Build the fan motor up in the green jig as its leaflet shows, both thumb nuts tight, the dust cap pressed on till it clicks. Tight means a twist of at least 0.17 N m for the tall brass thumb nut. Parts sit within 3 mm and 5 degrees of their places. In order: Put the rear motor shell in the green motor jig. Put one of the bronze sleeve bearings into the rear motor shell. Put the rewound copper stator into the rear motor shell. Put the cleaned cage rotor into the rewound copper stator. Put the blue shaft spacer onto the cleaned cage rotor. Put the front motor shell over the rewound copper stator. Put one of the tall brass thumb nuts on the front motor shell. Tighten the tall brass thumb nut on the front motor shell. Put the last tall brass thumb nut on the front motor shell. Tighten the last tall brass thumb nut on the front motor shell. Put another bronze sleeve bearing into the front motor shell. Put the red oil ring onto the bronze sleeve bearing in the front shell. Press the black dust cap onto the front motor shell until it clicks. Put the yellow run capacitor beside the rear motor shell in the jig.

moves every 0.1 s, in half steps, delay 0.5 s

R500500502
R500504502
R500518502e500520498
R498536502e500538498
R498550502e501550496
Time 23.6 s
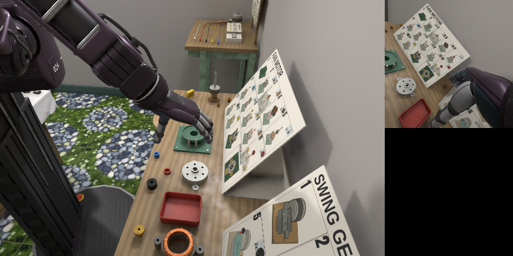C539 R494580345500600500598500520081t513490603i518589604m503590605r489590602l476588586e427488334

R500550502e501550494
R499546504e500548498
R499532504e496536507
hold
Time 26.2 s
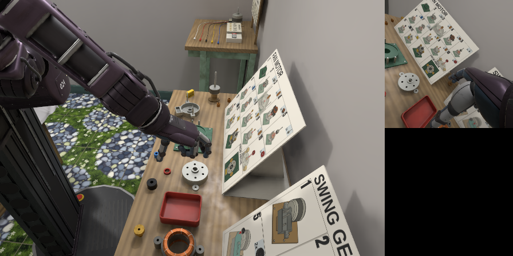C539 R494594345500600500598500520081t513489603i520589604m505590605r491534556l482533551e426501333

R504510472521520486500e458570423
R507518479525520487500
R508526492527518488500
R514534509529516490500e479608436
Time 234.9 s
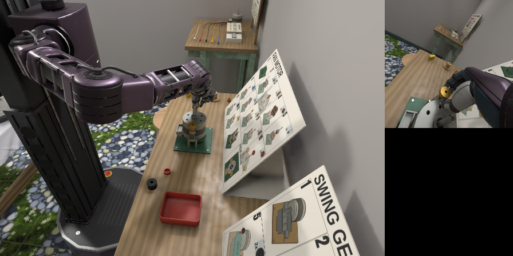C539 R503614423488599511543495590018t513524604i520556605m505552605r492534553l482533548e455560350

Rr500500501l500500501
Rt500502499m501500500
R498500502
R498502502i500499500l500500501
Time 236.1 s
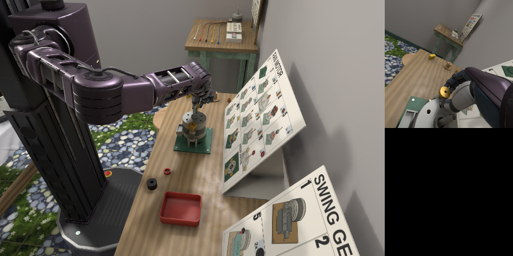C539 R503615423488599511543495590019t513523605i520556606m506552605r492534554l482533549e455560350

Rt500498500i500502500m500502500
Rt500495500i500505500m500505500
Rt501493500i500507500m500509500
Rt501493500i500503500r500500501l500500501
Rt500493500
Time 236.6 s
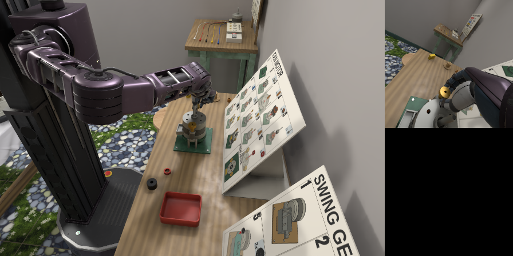C539 R503615423488599511543495590019t513523605i520556606m506552605r492534554l482533549e455560350

Rt500495500
Rt500496500
hold
R498500502497500497500
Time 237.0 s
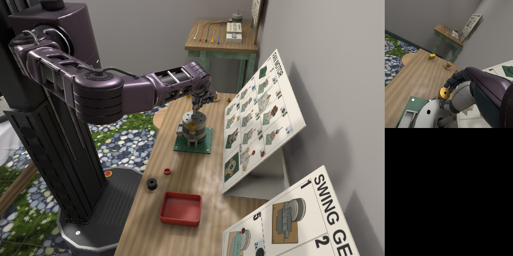C539 R503615423488599511543495590023t512522605i520560606m506556605r492534554l482533549e455560350

R495498503492500490500
R492498507487500485500e498468500
R490496506483500482500t500500501
R492496507487500485500t500502500
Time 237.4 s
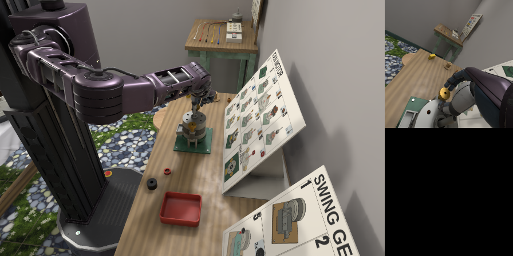C539 R503615423488599511543495590033t513517604i520561606m506562605r492534555l482533550e455560350

Rt500503500
R498498502
hold
hold
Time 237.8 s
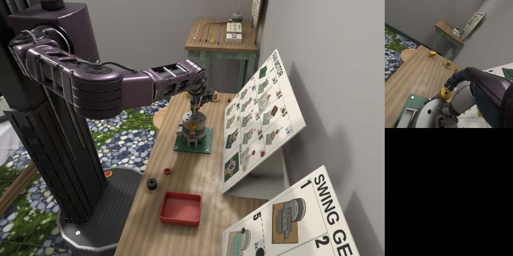C539 R502615423495600505543498590035t513514604i520561606m506562605r492534555l482533550e455557350

hold
R499498504498494500500t500501500i500499500m499499500
R500500502498484500500
R500500502500458500500
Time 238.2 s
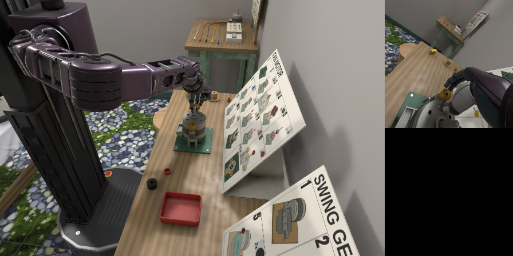C539 R502615424500600500543500590032t513517605i520561606m506562605r492534555l482533550e455554351

R500500502500432500500
R500500502500416500500
R499500504500410500500
R497498503500410500500e539516554
R497498503500418500500e538494558
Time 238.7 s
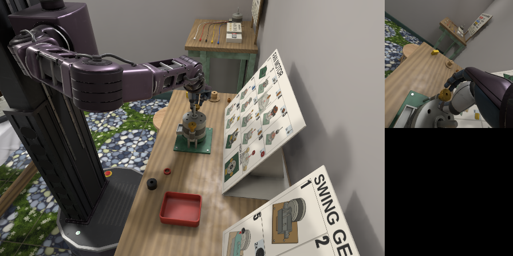C539 R502615424500600499535501594031t513518605i520561606m505561605r492534555l482533550e455554351

R500498502500446500500
hold
hold
hold
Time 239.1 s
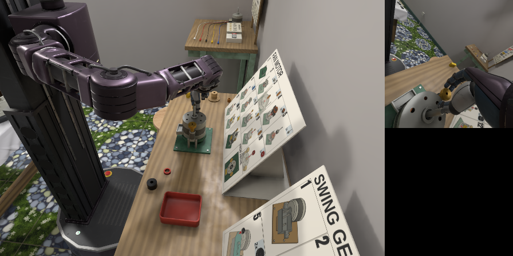C539 R502615424500600500479500598030t513518605i520561606m505561605r492534555l482533550e460562357

hold
Rt500505500i500494500m500495500e498488498
R497498503500504500500
R498498502500506500500t500505500m500495500
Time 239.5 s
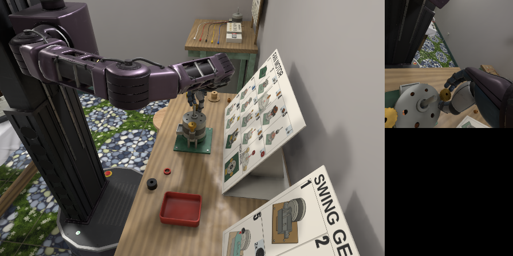C539 R502615424499600500449499586030t513518605i520561606m505561605r492534555l482533550e466562365

R498498502500516500500t500505499i499496499m500498499
R500500502498552498500t501516495i499491497m500493497r500500498l500500499
R500500502498588500500t502525490i498486495m500489495l500500498e461466444
R498498502500606500500t503523491r500500497l501500498
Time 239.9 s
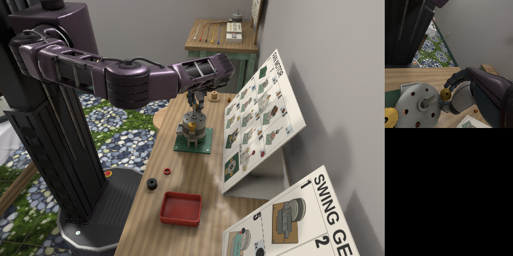C539 R502615424500600500450500586025t513520605i520558606m505558605r492534555l482533550e466562365

R498498502500606498500t504519493i498488496m500492497l501500498e462432461
R497498503500592498500t504516495i498490497m500493498r500500498l501500498
R497498503500576498500t504513497i498492498m500495499r500500498
R497498503500564500500t504509498i498494499m500496499r500500498l500500498
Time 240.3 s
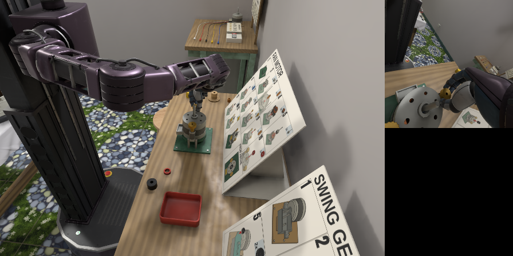C539 R502615424500600499472501596017t512525604i520554605m505554604r492534554l482533549e463561361

R495498503500562502500t504507498i499495499m500498499r500500498e497462512
R495500503500568502500t503505499i499496499m500499500r500500498l500500498e498520489
R498500502500578500500t503503499i500497499m500499500r500501499l500501499
R500498500500588498500t503502500m499500500l500501500
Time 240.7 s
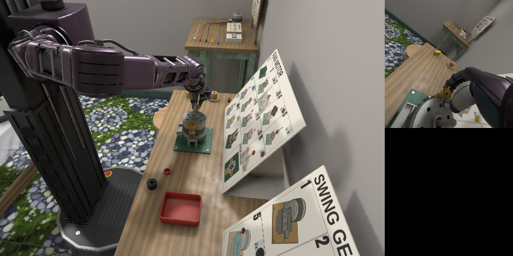C539 R502615423500600499539501592016t511525604i520554605m505553604r492534552l483533547e456548354

R502498502500600498500t502501500i499497500r499501501l500500501
R501500504500610498500t502502499i499496499m500499499r499500502l500500502e543510557
R499500504498616500500t502504499i499497499e550470589
R500498502498604500500t502504499m501500500r500500501e542440606
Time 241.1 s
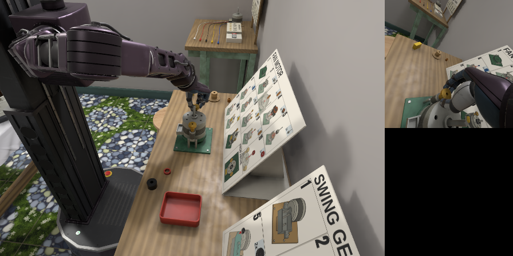C539 R502615424499600499571502570018t512524604i520554606m505554605r492534549l482533545e456541355

R500498502496566499500t502507499m500499500
Rt503512497i499495499m500497499l500500499
R500498500498506500500t504516496i499493498m500494498r500501498l500500498
Rt504513496m500495498
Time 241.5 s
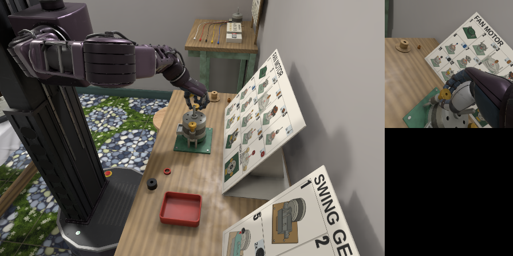C539 R502615424499600501600501502019t512522604i520554606m505554604r491535550l482534546e461547359

Rt503507498i500496499m500498499
R500498502500496500500t501503500i500498500m500499500r500499500e498492502
R500500502500490500500t499500500i500501500m500501500r500500501l500500501e495486497
R500500502500458500500t499498500i499503500m500503500r500500501e483486474
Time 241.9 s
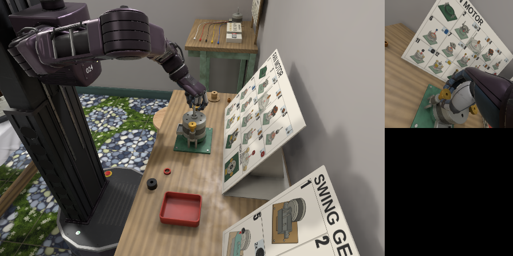C539 R502615424500600500593500464018t512523604i520554605m505554605r491535551l482534546e466539373

R500500502500420502500t499496500i500505500m500505500r500500501
R498498502500394502500i500504500m500505500
R498498500500384500500t500498500i500504500l500500501e456518421
R498498502500400498500r500500502
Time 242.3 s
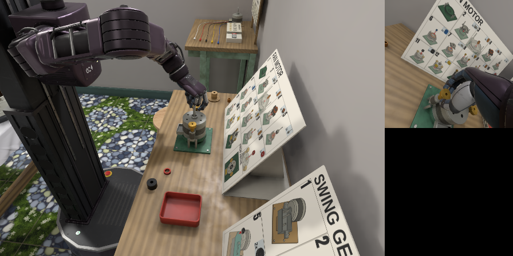C539 R502615424500600500594500465019t513522605i520554606m505553605r491535549l482534544e466539373

R498500502502422498500m500501501l500500501
R499498504502440500500m500501501l500500501
R500500502500446502500r500500502l500500501e497466516
R500498502500448500500l500500501e500482510
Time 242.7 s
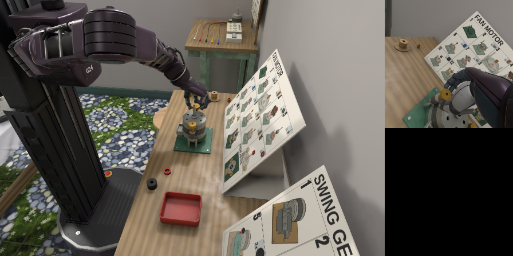C539 R502615424499600499598501520027t512519605i520559606m505558605r492535550l482534545e461537365

R502498502500448498500r500500502l500500501
R500498502500450498500l500500501
R498502502500450500500r500499502l501499502
R498500502500450500500l501499502
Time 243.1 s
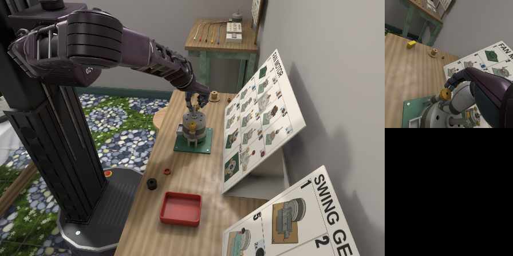C539 R502615424499600500574501567029t512519604i520561606m505560605r492535552l481534547e456536358

R498500502500430500500l501500501
R498500502500406500500l500500501
R500500502500390500500e540556544
R499500504500386500500
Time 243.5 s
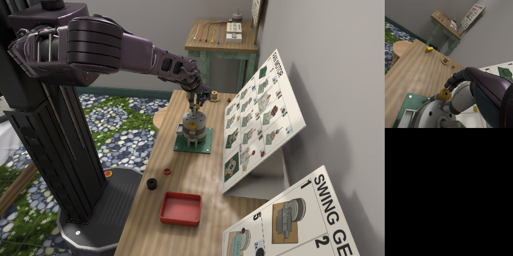C539 R502615424500600500547500588030t512518604i520561606m505560605r492535554l481534548e456539357

R499498506500414500500
R497498503500458500500
hold
hold
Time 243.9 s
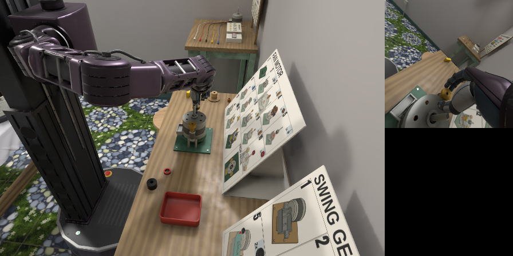C539 R502615423500600500495500600030t512518604i520561606m505560605r492534556l482533550e459554355

R500500502
Rt500505500i500494500m500495500
R500500502498502500500
R498500502498506500500t500501500i500499500m500499500
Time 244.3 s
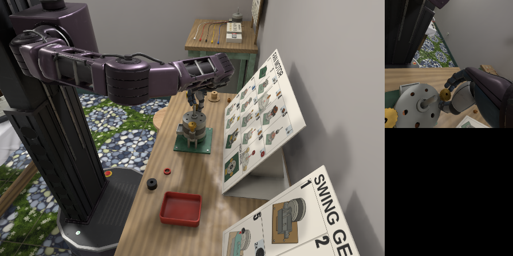C539 R502615424500600501449499586030t512518604i520561606m505560605r492534556l482533550e466560365

R498500502500508500500t501512497i500494498m500494498r500500499l501500499
R498500502500522500500t502521493i499489497m500489496r500500497l501500498
R500498502500558500500t503528488i498485495m499485494e476482462
R498498502498594500500t504526489m499487494l500500498
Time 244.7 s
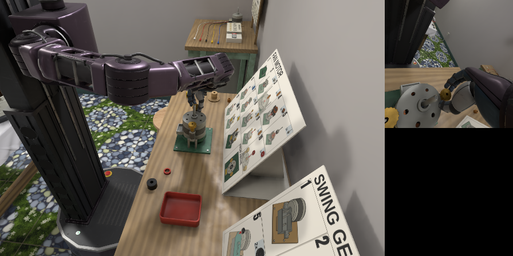C539 R502615424500600500449500586028t512519605i520560606m505559606r492534556l482533550e466560365

R498498502500610498500t503523491i498488496m499489495r500500498l500500498e456446447
R500498502500608498500t503518494i499490497m500491497r500500498
R500498502502586498500t503515496i499492498m500493498r500500498l501500498
R500498502502566500500t502510497i499494498m500495498r500500498
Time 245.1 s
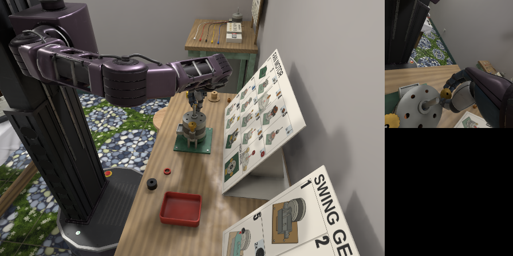C539 R502615424500600500460500592017t512525604i520555605m506554605r492534554l482533549e465559363

R500498502500554500500t501508498i499496499m500497499r500500498l500500498
R500498502498550500500t501505499i499497499m500498499r500500498e500432535
R495500503500556502500t500504499m500499499r500501499l500501499e500486508
R497500503500566502500t500503499i499498499e499544475
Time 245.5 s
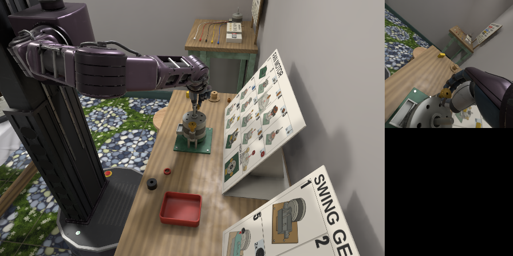C539 R502615424500600499530501595016t512525604i520555605m505554605r492534552l482533547e457549355

R500500500500576498500t502504499l500500501
R500498500500590498500t504508498i500496499m500496499r500501500l500500501
R502498502500604498500t503513496i499492498m500493498
R501498504500614500500t503521493i498488497m500490497r500501499l500501499e545502565
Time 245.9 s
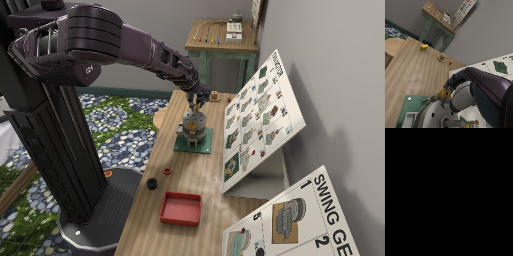C539 R502615424500600499563501577018t512524604i520555605m505554605r492533549l482533545e456535359

R499498504498616500500e547460601
R499498504498590498500t503520493i499490497m500493497r499501498l500501498e534448596
R500498502498546498500t503516495i499492498m500495498
Rt504512497i500495499m500497499
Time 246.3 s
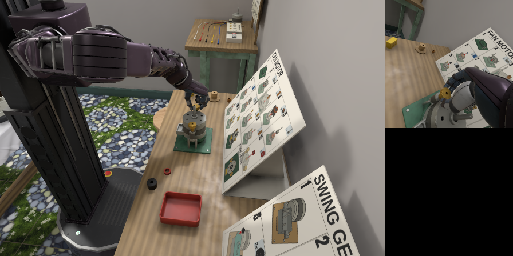C539 R502615423499600500595501532018t512525604i520556605m505555605r492535549l482534545e457543357

Rt504508498i499496499m500498499
Rt503506498i499497499m500499499
Rt502504499i499498499m500500499
Rt500502500i500499500m500499500e500490508
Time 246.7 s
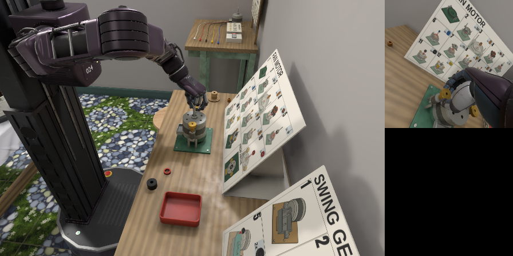C539 R502615424500600500594500466016t511525604i520554605m505553605r491536548l482535544e466539372

Rt500499500i501501500m500501500
Rt500498500i500503500m500503500
Rt500496500i500506500m500506500
Rt501495500i500505500r500499504l500500502
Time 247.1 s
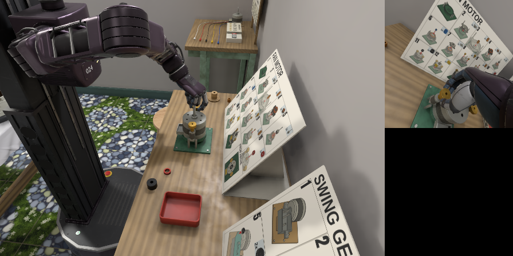C539 R502615424500600500593500463018t512524604i520555605m505554605r491536547l482535543e466538374

Rt501497500m500504501r500499503l500498504
Rr500499506l501497504
R499500504500490500500m500501500l501498505
R500500502500450500500r500499504l500500504e483494467
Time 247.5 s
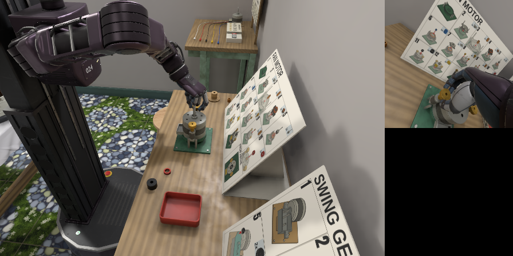C539 R502615424500600500593500463023t512521604i520557605m505556605r491536547l482535543e466536375

R498500502500408502500r500500502l500500502
R496498499500386500500e455518408
R496498499500386500500r500500501
R498500500500402500500
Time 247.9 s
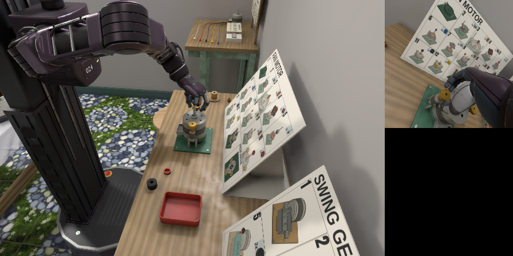C539 R502615424500600500593500464030t513518604i520561605m505560606r491534552l482533547e466536375

R499498504502422500500
R499498506502430500500
R500498502502440500500e498454528
R504496501500452498500
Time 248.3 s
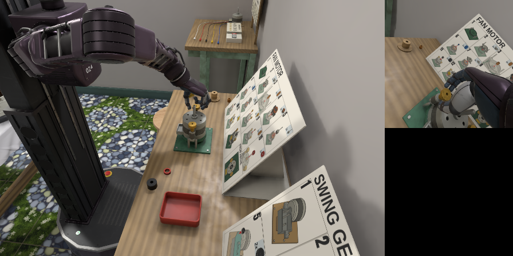C539 R502615424499600499597501525031t513518604i520561605m505561605r491534555l482533550e461537364

R503498503500460498500
R498500502500462500500
R496500499500462500500
R498498502500460500500
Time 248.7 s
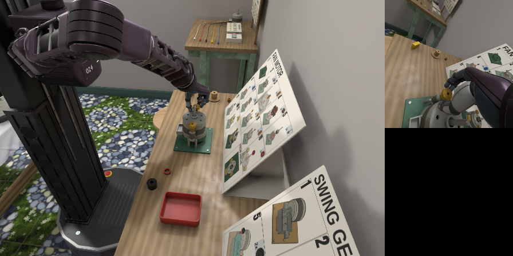C539 R501615424499600499569501572031t513518604i520561605m505561605r491534556l482533550e457533361

R499500504500448500500
R500500502500422500500e518566504
R500500502500396500500
R499500504500382500500
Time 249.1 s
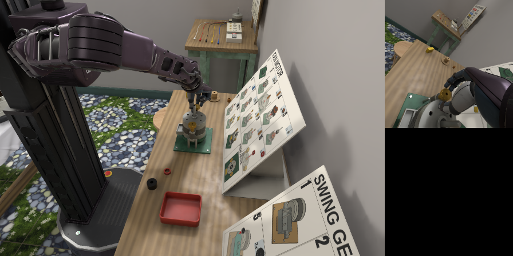C539 R502615424500600500547501589031t513518604i520561605m505561605r491534556l482533550e457538358

R497500503502398500500e543530563
R497500503502440500500
hold
hold
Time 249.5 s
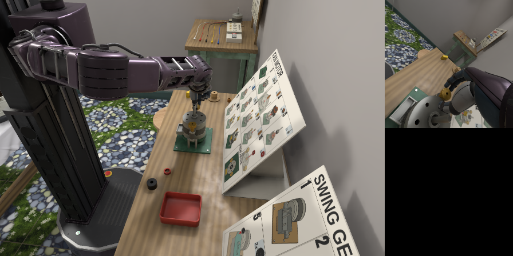C539 R502615423500600499504501600031t513518604i520561605m505561605r491534556l482533550e458551355

R498498500498500500500
R500500502
Rt500504500i500497500m500497500
Rt500505500i500495500m500495500
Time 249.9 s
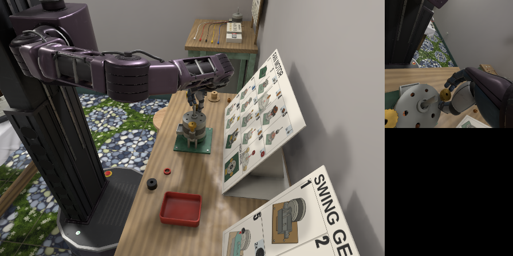C539 R502615424499600501449499586031t513518604i520561605m505561605r491534556l482533550e466558365

R498498502498504498500t500505500
R498498502498506498500t500502500i500499500m500499500
R500498502500512500500t501514496i499493498m500494498r500500499l501500499
R500500502500544500500t503526490i498487496m500488495r500500497l501500498
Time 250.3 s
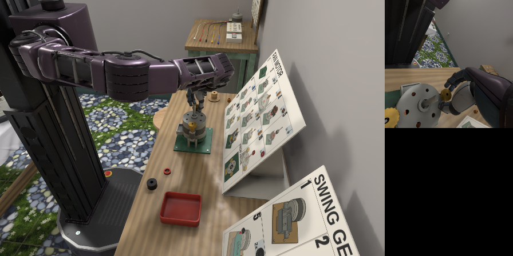C539 R502615424499600500449499586031t513518604i520561605m505561605r491534556l482533550e466558365

R500500502500582500500t502522492i499489497m500490496
R498498502500606500500t503522491m499490496l501500498e457460443
R498498502500610500500t503523491i498488496m499490496r500500498l501500498
R497498503500590498500t503522491r500500498e474424486
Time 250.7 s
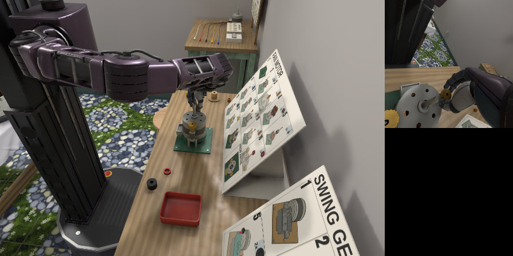C539 R502615424500600500452500588022t513522604i520556605m505557605r491534556l482533550e465558365

R497498503500564498500t503520492i498489496m500491496r500500498l500500498
R499498504500544500500t503517494i498492497m500493497r500500498l500500498
R499498504500538500500t503514496i499493498m500495498r500500498e500430535
R500498502500538500500t502512497i499494499m500496499r500501498l500501498e501422549
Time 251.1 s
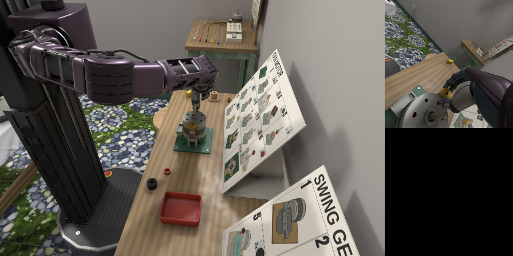C539 R502615423500600499497501600016t512526603i521555605m505554604r491534553l483533548e460554357

R500498502500538500500t502511497i499494499r500501498e500436545
R495500503500548502500m500496499e498498500
R497500503500566502500t501509497i499495499m500497499r500501499l500501499e499558459
R502500500500582498500t502508498i499496499m501497499r500501499e505580458
